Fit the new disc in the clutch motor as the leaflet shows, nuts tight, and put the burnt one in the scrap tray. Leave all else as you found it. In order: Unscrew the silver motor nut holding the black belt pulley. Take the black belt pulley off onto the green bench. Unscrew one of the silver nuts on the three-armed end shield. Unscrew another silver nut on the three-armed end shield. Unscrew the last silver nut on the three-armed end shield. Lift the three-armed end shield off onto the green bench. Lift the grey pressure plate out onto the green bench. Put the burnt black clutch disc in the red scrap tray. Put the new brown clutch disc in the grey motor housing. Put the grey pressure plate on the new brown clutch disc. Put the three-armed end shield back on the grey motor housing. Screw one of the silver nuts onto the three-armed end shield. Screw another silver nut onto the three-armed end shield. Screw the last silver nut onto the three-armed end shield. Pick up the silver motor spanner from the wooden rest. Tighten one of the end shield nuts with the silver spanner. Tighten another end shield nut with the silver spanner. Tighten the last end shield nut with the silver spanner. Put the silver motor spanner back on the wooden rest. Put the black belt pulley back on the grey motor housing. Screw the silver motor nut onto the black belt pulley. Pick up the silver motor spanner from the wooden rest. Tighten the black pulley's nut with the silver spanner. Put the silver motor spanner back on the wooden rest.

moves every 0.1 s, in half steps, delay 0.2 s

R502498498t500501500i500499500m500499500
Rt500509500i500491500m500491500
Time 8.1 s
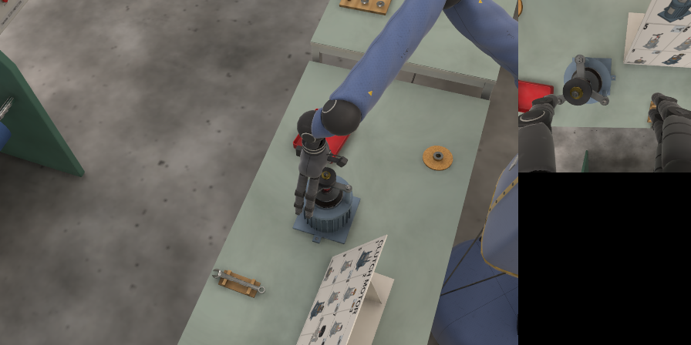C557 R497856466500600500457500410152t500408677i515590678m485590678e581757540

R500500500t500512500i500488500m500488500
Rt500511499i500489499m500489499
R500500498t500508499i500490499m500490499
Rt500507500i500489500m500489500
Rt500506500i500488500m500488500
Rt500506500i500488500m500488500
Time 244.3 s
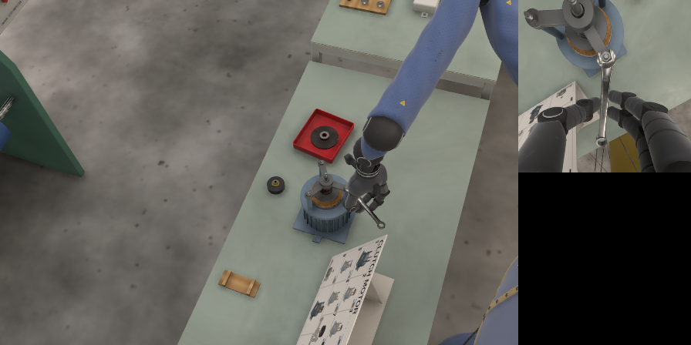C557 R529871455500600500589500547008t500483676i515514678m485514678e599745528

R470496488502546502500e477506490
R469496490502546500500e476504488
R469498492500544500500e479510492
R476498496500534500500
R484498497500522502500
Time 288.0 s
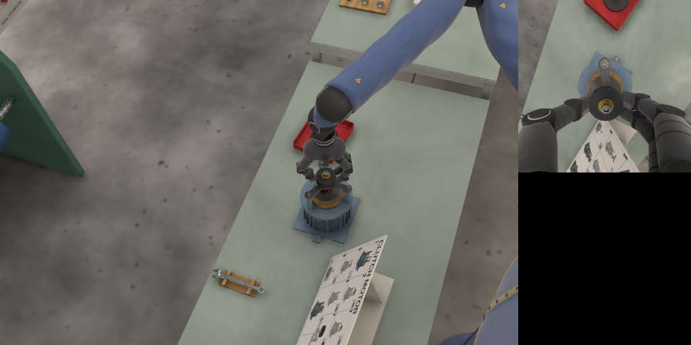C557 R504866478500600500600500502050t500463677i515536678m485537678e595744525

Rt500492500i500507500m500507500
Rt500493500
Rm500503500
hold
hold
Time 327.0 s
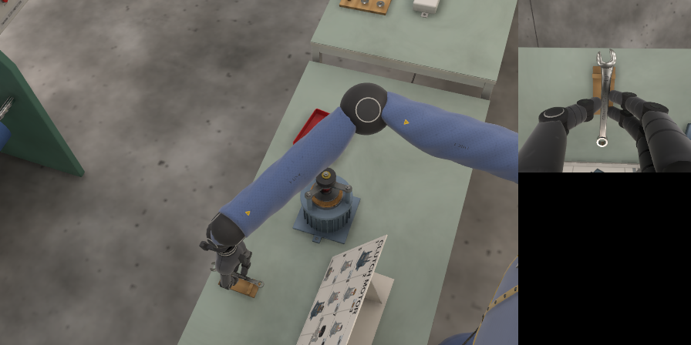C557 R434906424501600500542500591008t500484676i515515678m485515678e529775463

hold
hold
hold
R504496501
hold
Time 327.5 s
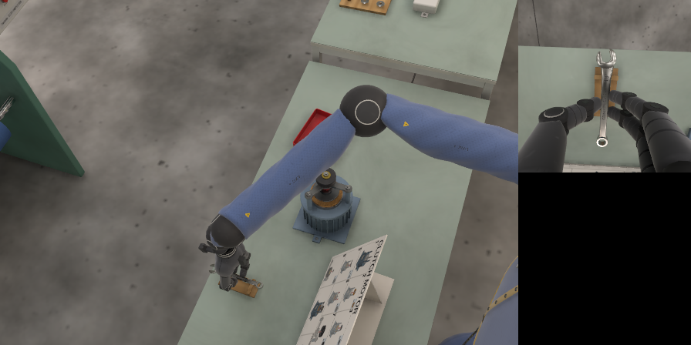C557 R434906423500600500541500591008t500484676i515515678m485515678e529776462

hold
R502498498
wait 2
R500506498
R502516498
R502528498
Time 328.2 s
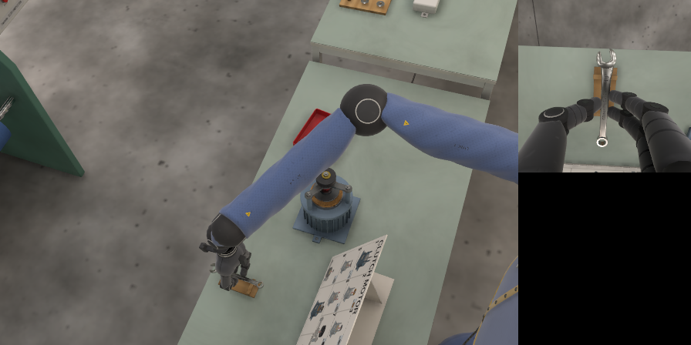C557 R434907424500600500541500591008t500484676i515515678m485515678e529776463

R502534498e491544505
R502534498e490554508
R500526498e493546507
R502514498e496524501
R502504498e496512497
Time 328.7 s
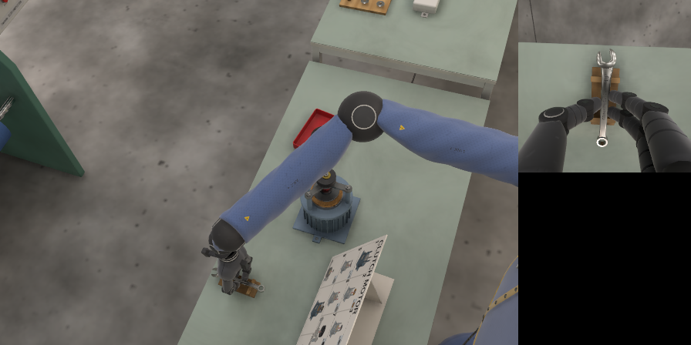C557 R435915424501600500542500591008t500484676i515515678m485515678e527783464

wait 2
R500500498
hold
Rt500509496i500491497m500492497
Rt500503499i500497499m500497499
Rt500499500i500501500m500501500
Rt500498500i500502500m500502500
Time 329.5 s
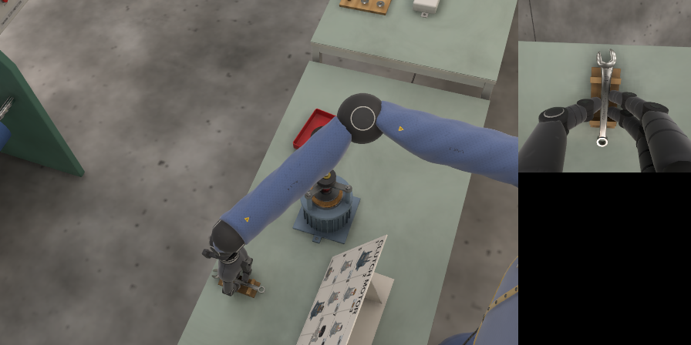C557 R435917424500600500542500591008t500484676i515515678m485515678e527786465

Rt500497500i500503500m500503500
Rt500497500i500504500m500503500
Rt500497500m500503500
Rt500497500i500503500m500503500
Rt500497500i500503500
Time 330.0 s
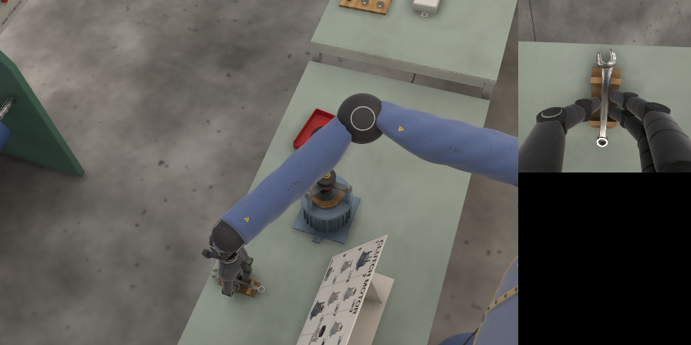C557 R434917424500600500541500591013t500481676i515517678m485518678e527786465

Rm500502500
hold
Rt500499501
Rt500501500i500499500m500499500
R502496498t500506499i500495499m500495499
R502486498t500510496i500492497m500491497
R500474498t500498501i500501501m500501501
R500468498m500504501
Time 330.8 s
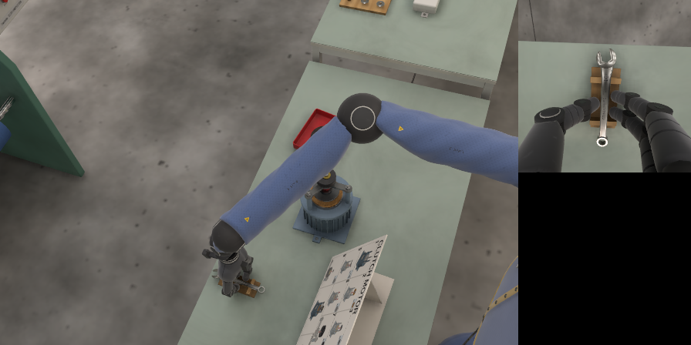C557 R435916424500600500541500591014t500482676i515518677m485518677e527786465

R502470498
R502482498
hold
hold
R500486498t500493500i500507500m500507500
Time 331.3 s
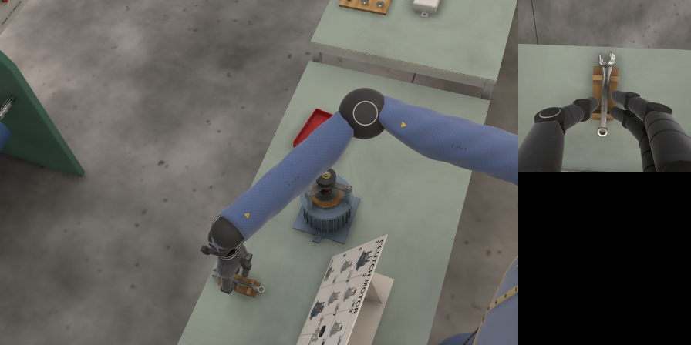C557 R435911423500600500541500591019t500478677i515520678m485520678e528782465

R502474498t500484500i500516500m500515500
R502456498t500481500i500519500m500519500
R502442500
R500432500
R500432498
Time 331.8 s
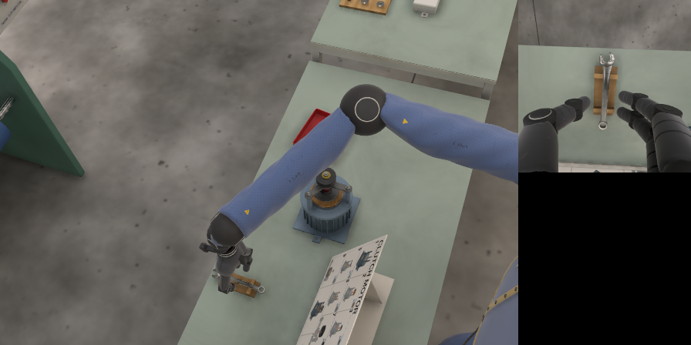C557 R435904423500600500541500591051t500462677i515536679m485535678e529779465

R500432498
R502438498
R502452498
R500470500
R500484498
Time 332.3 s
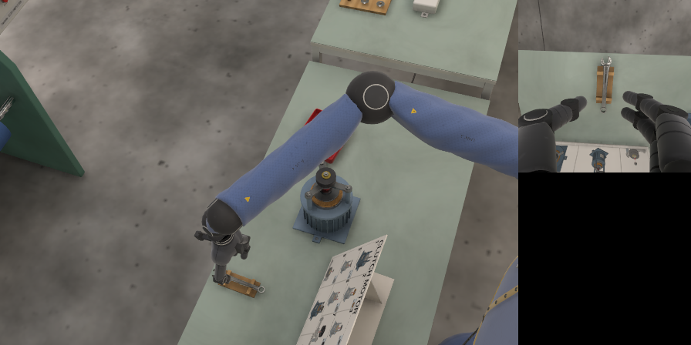C557 R435887423500600500541500591059t500458677i515540678m485540678e532768465

hold
hold
hold
hold
hold
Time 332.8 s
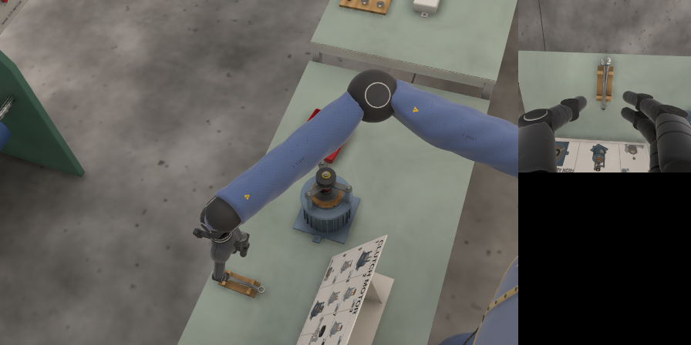C557 R435884423500600500541500591059t500458677i515540678m485540678e533766464

hold
hold
hold
hold
hold
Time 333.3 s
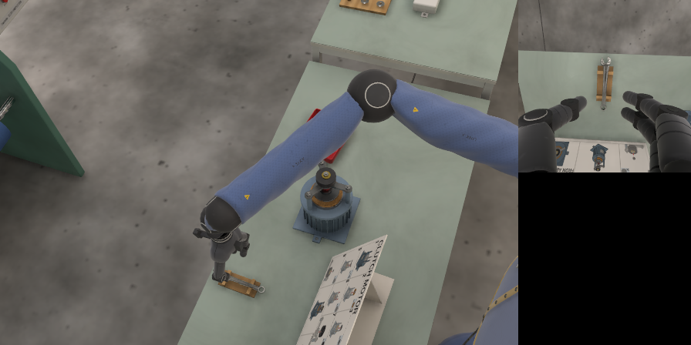C557 R435884423500600500541500591059t500458677i515540678m485540678e533766464

done
